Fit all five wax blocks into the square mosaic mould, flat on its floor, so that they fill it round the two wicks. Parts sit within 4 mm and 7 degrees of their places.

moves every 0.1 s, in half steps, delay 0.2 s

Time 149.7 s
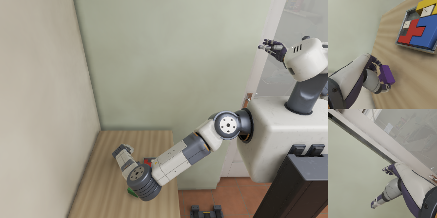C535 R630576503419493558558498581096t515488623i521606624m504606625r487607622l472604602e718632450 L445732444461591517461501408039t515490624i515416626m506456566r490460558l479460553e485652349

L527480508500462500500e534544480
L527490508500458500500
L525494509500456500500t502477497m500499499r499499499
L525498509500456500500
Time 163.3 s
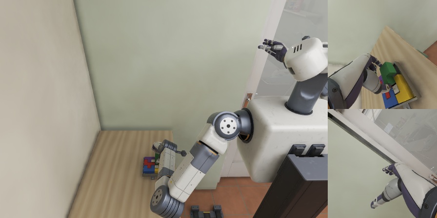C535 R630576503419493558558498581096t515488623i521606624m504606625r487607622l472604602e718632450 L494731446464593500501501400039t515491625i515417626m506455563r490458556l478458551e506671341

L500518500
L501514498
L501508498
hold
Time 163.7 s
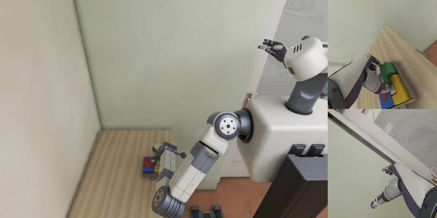C535 R630576503419493558558498581096t515488623i521606624m504606625r487607622l472604602e718632450 L494735446464593500501501400040t515491625i515417626m506455563r490458556l478458551e507672341

L500504500
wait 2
L498504499500500500500
Lt502483498i502517498
Lt501494500i501506500
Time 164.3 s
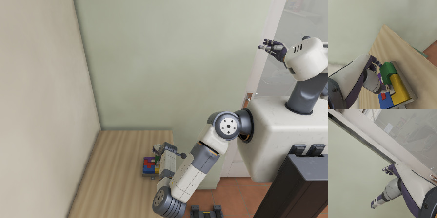C535 R630576503419493558558498581096t515488623i521606624m504606625r487607622l472604602e718632450 L494735446464593500501501400040t514491624i514417626m506455563r490458556l478458551e507673342

Lt500501500i500499500
L498502499t500503500i499497500
Lt500505500i499495500
hold
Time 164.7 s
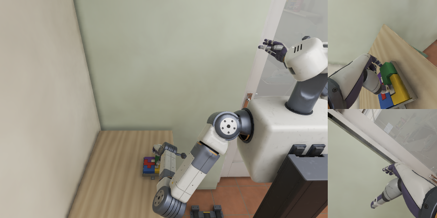C535 R630576503419493558558498581096t515488623i521606624m504606625r487607622l472604602e718632450 L494735446463593500501500400042t513492624i515415626m506455563r490458556l478458551e507673342

L498502499
Lt501502500
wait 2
L500500500t502502500
L500494500
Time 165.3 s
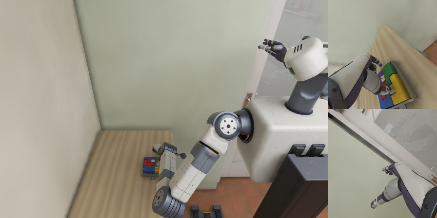C535 R630576503419493558558498581096t515488623i521606624m504606625r487607622l472604602e718632450 L494735446463593500501501400048t513496624i514411626m506455563r490458556l478458551e507673341

L500486500
L500472500t501500500m500500502r500501501l500501501
L501460498t500499500i501499500m500501506r500503503
L507444492m500502507r500502506l501502505
L517432482t500499500m500501507l501501503
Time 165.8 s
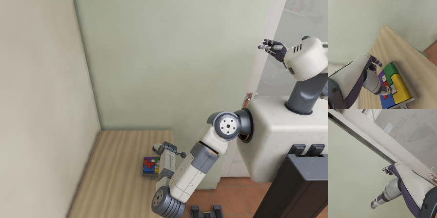C535 R630576503419493558558498581096t515488623i521606624m504606625r487607622l472604602e718632450 L494733446464593500501501400049t515498624i514411626m506455563r490458556l478458551e507672341

L534424466m500500505l501501506
L546422452m500499504r500500502
L546430452r500500502l500501504
L534442462r500500502l500500502
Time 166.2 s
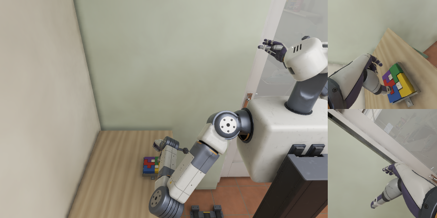C535 R630576504419493558558498581096t515488623i521606624m504606625r487607622l472604602e718632450 L497721443464593500501501400048t515497624i515410626m506457572r490460562l479460555e505667337

L520460479r500500502l500500501
L509474491r500500502
Lr500500502
hold
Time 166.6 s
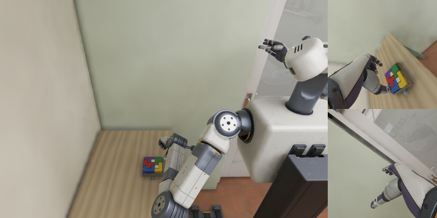C535 R630576503419493558558498581096t515488623i521606624m504606625r487607622l472604602e718632450 L504709435463593500501501400048t515497624i515410626m506456574r490460564l478461559e507663330

L500500500
hold
hold
hold
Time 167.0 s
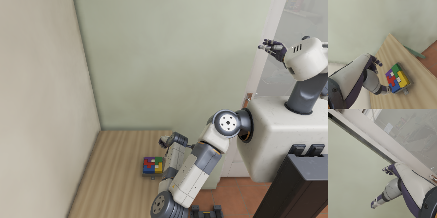C535 R630576504419493558558498581096t515488623i521606624m504606625r487607622l472604602e718632450 L504708435464593500501501400048t515497624i515410626m506456574r490460566l478461559e507662330

hold
hold
hold
hold
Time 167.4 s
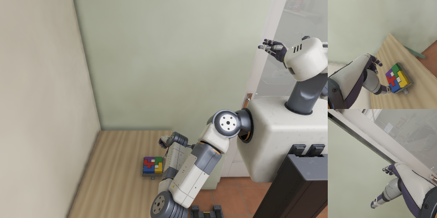C535 R630576503419493558558498581096t515488623i521606624m504606625r487607622l472604602e718632450 L504707435464593500501501400048t515497624i515410626m506456574r490460566l478461559e507662330

hold
hold
hold
hold
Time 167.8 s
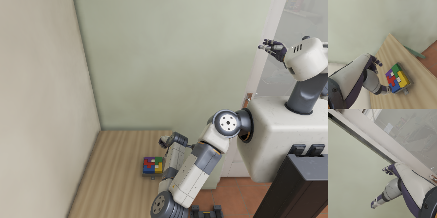C535 R630576503419493558558498581096t515488623i521606624m504606625r487607622l472604602e718632450 L504707435464593500501501400048t515497624i515410626m506456574r490460566l478461559e507662330

done
